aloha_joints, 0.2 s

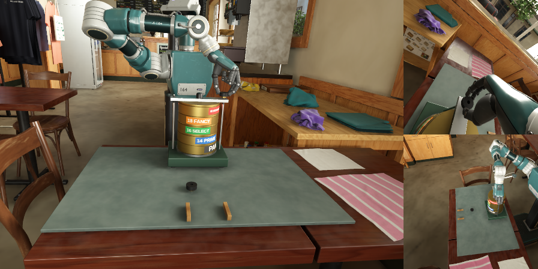R joints 123 36 -101 114 113 -52 8, 432 52 268, 0 -2 -100, 37 93 -2, 24, tips 14 25 124, 24 65 126, 6 65 125, -10 41 58, -21 40 53. Torso joints 565. Base. Camera 1266 -282 412, -90 28 -33, 28 96 6
[2.150, 0.630, -1.768, 1.987, 1.970, -0.908, 0.133, 0.25, 0.014, 0.025, 0.124, 0.024, 0.065, 0.126, 0.006, 0.065, 0.125, -0.010, 0.041, 0.058, -0.021, 0.040, 0.053, 0.565, 0.000, 0.000, 0.000]

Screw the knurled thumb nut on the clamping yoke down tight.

[2.342, 0.576, -1.917, 2.092, 1.755, -0.870, 0.734, 0.10, 0.018, 0.038, 0.121, 0.022, 0.054, 0.123, 0.006, 0.055, 0.122, -0.010, 0.042, 0.056, -0.021, 0.041, 0.051, 0.564, 0.000, 0.000, 0.000]
